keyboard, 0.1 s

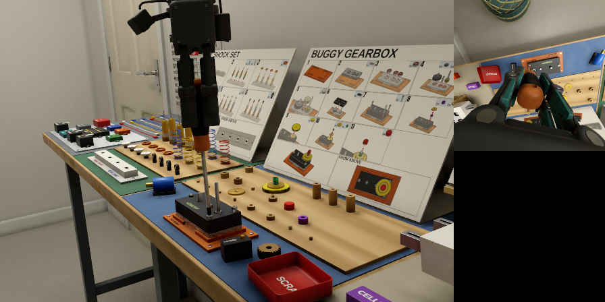R -44 96 640, 0 100 1, -4 -1 100, 30. Camera 291, -1 24 97, 100 6 0

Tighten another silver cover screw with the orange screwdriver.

> r4 x9
